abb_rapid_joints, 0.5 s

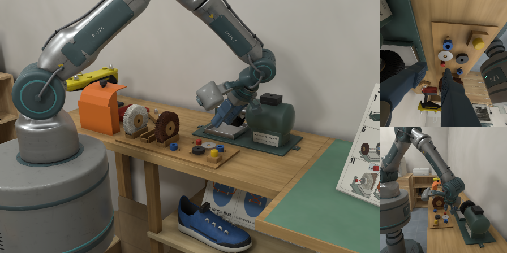R joints 36 44 92 28 72 -135, 502 -202 95, -7 60 -80, -99 7 13, 37. Torso joints 161. Base. Camera -480 -954 569, 70 62 -37, 65 -76 -3
MoveAbsJ [35.7,44.4,92.4,27.9,71.9,-134.8], vmax, fine, tool0;
g_MoveTo 37.4;
Set_torso [161.2];
Set_base [0.0,0.0,0.0];

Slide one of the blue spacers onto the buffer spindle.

MoveAbsJ [37.2,49.9,91.3,26.2,72.9,-146.9], vmax, fine, tool0;
Set_base [0.1,0.0,0.0];
